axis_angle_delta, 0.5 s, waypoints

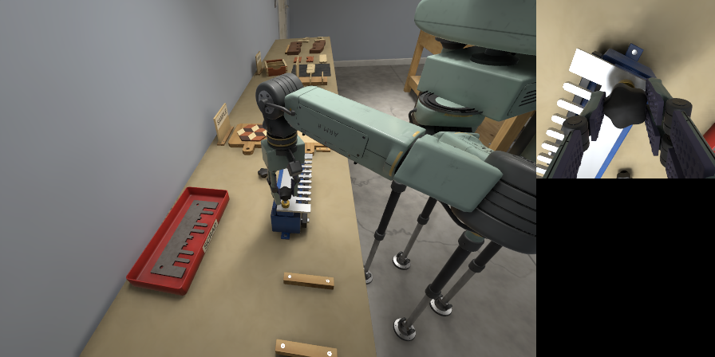R 610 -65 145, 0 0 -100, 100 -7 0, 36. Base. Camera 776 344 565, -22 -73 -65, -93 36 -8

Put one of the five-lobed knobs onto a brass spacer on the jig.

position: 0.0 0.0 -1.0; gripper: 0.0
base: 0.0 0.0 0.0
